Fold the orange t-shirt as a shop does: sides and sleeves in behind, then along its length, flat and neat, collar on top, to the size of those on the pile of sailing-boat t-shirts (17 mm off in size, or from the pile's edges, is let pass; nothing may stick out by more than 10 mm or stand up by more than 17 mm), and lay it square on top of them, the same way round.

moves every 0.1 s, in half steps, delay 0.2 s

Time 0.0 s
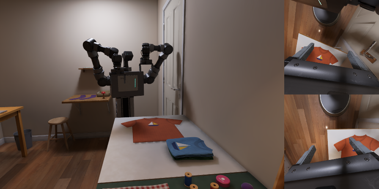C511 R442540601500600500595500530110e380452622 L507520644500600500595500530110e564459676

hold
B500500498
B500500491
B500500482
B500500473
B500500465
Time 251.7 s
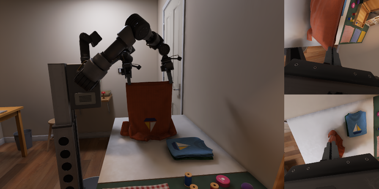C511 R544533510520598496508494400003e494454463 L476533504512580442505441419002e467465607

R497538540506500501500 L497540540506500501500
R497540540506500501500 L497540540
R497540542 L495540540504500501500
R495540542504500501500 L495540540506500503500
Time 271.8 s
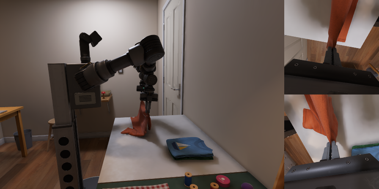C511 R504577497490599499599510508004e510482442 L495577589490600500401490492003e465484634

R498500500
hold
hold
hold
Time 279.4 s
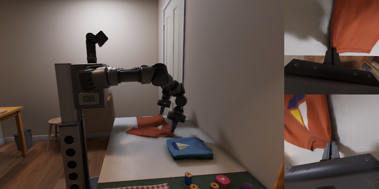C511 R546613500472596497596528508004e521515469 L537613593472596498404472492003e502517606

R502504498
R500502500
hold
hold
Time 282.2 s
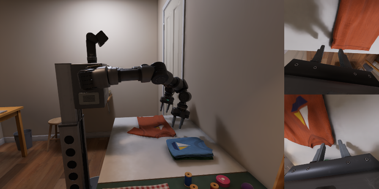C511 R551604501475597498596525508041e520510469 L542604594475597497404475492042e502511605

R456466494503500488500 L457466505496500487500
R452472494502500488500 L453472504496500487500
R450478494501500490500 L451478504495500489500e459484582
R448486493501498492500 L447484501497498492497e463496570
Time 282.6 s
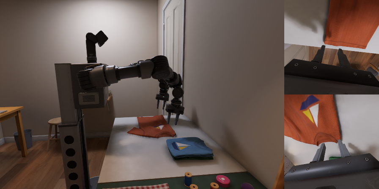C511 R542598499484599499598516508041e520503455 L534598595484599495402484493042e494503625

R448488493501500492500 L447488503497498494497e464492560
R446490495501500494500 L445492503497500494500e465494554
R442492493501500494500 L443492503497500494500e463496554
R442492493501500494500 L441492503497500494500e463498550
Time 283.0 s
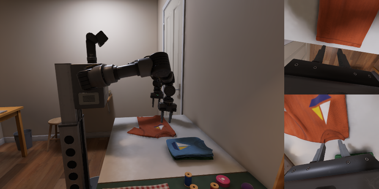C511 R531595498490599499599510509041e519500447 L523595596491599492401490492039e487501638

R442492493501500494500 L441492501497500494500e464496546
R442494495501500494500 L441494501497500492500e464498542
R440496494501500492500 L441496501497500492500
R444496495501500494500 L444498499497500494500
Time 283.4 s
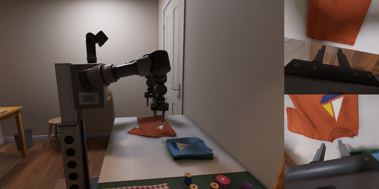C511 R519593497495600500600505509041e518498442 L511593597497599490400496492039e479501648

R450498494501500496500 L450500500497500496500
R462500495501500496500 L462500499
R474500497 L474500499498500498500
R486500498 L486498498
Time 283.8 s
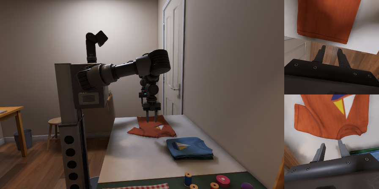C511 R509593496499600500600501508041e518498441 L501593597501599488400500492039e473501654

hold
hold
hold
R500506502 L500506498502500500500
R502512502 L501512494
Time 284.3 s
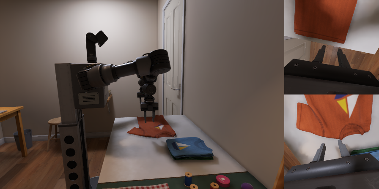C511 R508593496500600500600500509041e518498442 L499593596501599488400500492039e472502655

R504520502 L501520490504498501500
R508526503 L503524488506498501500
R507530505 L504528486506500501500
R505532505 L502530486506500501500
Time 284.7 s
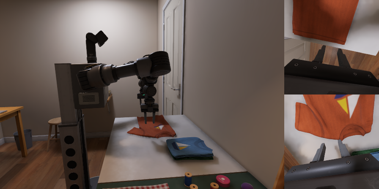C511 R508597496499600500600501509041e519501442 L499597595501600491400500491039e476503652

R506532503498500498500 L502532486506500501500
R504532502 L502532488508500501500
R504532502 L501532490506500501500
R502532500 L501532490506500501500e521514478
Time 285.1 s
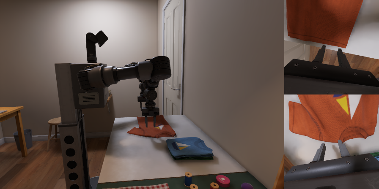C511 R509603497500600499600500509041e520506445 L500603592500600496400500492039e482507647

R502534500 L501534492e519514476
R502534502 L501534492504500501500e516520482
R502532502 L501534494e512526485
R500528500 L501530496502500500500
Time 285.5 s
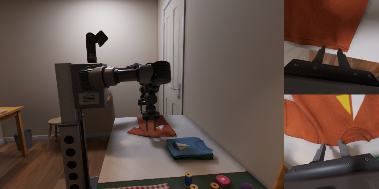C511 R510610497500600499600500509041e520512446 L500610590500600499400500491039e486511642

R500520500 L500522498
R500514500 L500516498
R500508500
hold
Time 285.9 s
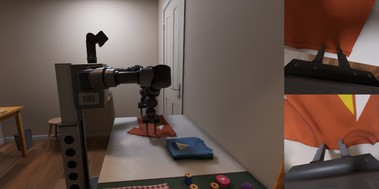C511 R510615498500600500600500509041e521516446 L500615590499600500400499491039e487515640

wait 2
R500502500 L498502500
L498504500
R500504500 L500506500
R500506500500500500497 L500504500
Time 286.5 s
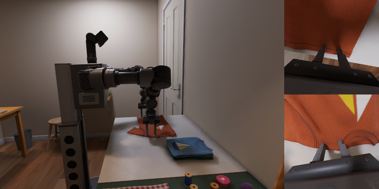C511 R510616498500600500600500509041e521516446 L500616590500600500400500491039e487516640

R498506500500500500508 L500504500
R498506500 L500504500
R500504500 L500506500
R500506500 L500506500
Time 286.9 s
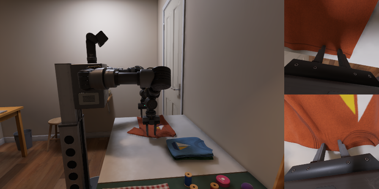C511 R510617498500600500600500509039e521517446 L500617590500600500400499491039e487516640

R500506500 L500506500
hold
R500506498 L500506500502500500500
hold
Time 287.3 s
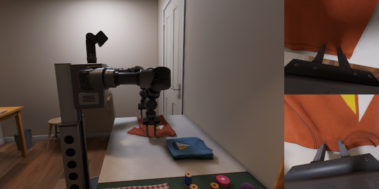C511 R510617498500600500600500509039e521518446 L500617590500600500400500491039e487517640

L500506500500500500500
hold
hold
R500506500500500500493 L500504500500500500493
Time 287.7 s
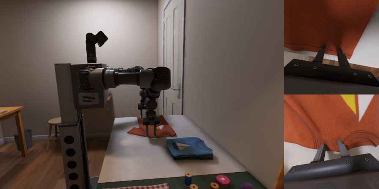C511 R510617498500600500600500509039e521518446 L500617590500600500400500491039e487517640

R502506500 L502504500
R504504499 L506506501
R508504499500500500493 L508506501
R510506499 L510504501500500500493
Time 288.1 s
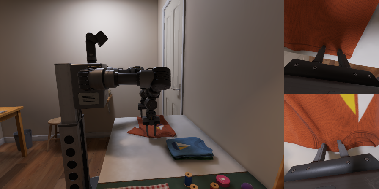C511 R510617498500600500600500509032e521518446 L500617590500600500400500492032e487517640

R508506501500500500493 L510504501
R508506501 L510506501500500500493
R508506501500500500493 L510506501
R510504501 L508504501500500500493
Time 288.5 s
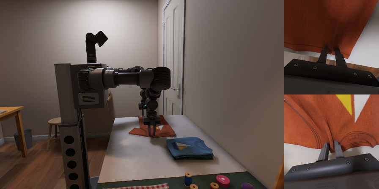C511 R512617498500600500600500509019e521518446 L502617590500600500400500492019e488517639

R510506501500500500495 L510504501
R510506501 L510506503500500500496
R506506501500500500497
L504506501500500500497
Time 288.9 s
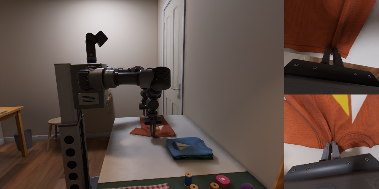C511 R513617498500600500600500509006e521518446 L503617590500600500400500492007e488517639

R504504501
R504506501
hold
L502504502500498500497
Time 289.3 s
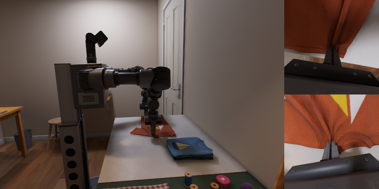C511 R514617498500600500600500509003e521518446 L504617590500600500400500492003e488517639

hold
L502506502500500500500
hold
hold
R502500498 L504502502
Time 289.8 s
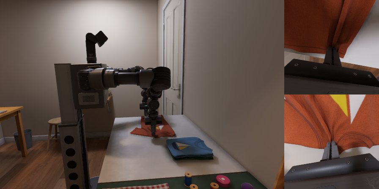C511 R514617498500600500600500509003e521518446 L504617590500600500400500491003e488517639

R504496499 L504496502
R506488499 L506488503
R506480501 L506480503
R506472501 L506472503
R508468499 L508468501
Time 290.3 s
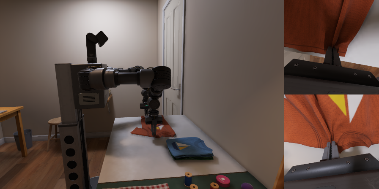C511 R515615498500600500600500509003e521516445 L505615590500600500400500491003e488515639

R512464500 L512464502
R514464500 L514464504
R516464500 L516462504
R516462500 L518462502
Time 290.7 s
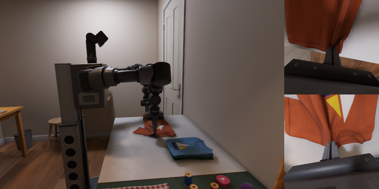C511 R517608498500600500600500509003e520510444 L507608591500600500400500491003e487510640

R520462501 L520464501
R522464501 L524464501500500498500
R524466501500502498500 L526466503
R528464504 L528466504500500498500
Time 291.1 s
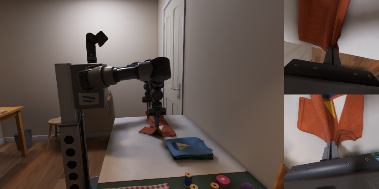C511 R521600498500600500600500509003e519505443 L511600591500600500400500491003e486505640

R530466504498500498500 L526466503500500498500
R530468504498500498500 L528466502501500496500
R530470502501500496500 L530470502
R530470502501500496500 L532470502501500496500
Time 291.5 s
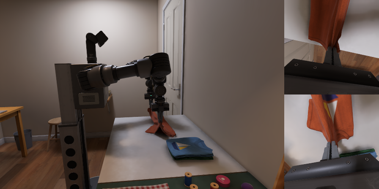C511 R527593498502600500600498508003e519500444 L517593592502600500400502491003e486500639

R532472502501500496500 L534472504501500496500
R536472505501500494500 L534472504501500494500e499478494
R536474503501500494500 L536474505501500494500e501478490
R536476503501500494500 L536476503501500494500
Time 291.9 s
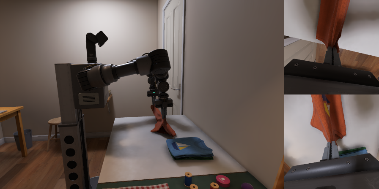C511 R534587499505600500600495508003e518496444 L524587592505600500401505491003e486496637

R538478503501500494500 L538478503501500494500
R540482503501500494500 L540480503501500494500
R540484503499500494500 L542482503501500494500
R540486503499500494500 L540486503501500494500
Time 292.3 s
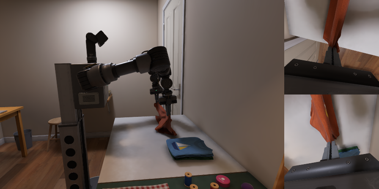C511 R542583500509600501599491508003e517493445 L532583593509600501401509491003e487493635

R538488503501500494500 L536490505501500494500
R534490502501500494500 L534492504501500494500
R528492502501500494500e499492510 L530494502
R524494503e499492510 L524494501501500496500
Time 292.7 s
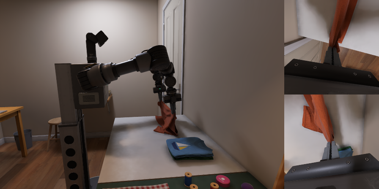C511 R550580500512599501599488508003e517492447 L539580594513599501401513491003e488493632

R520496503 L518496502
R514500502500500498500 L514498502
L506500501500500498500
R502500500 L502500500
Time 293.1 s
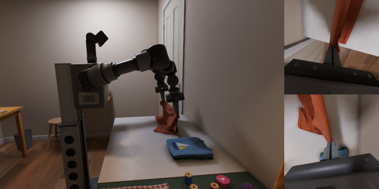C511 R554579501514599501599486508003e517491449 L544580594514599501401514491003e489493630

hold
hold
hold
hold
hold
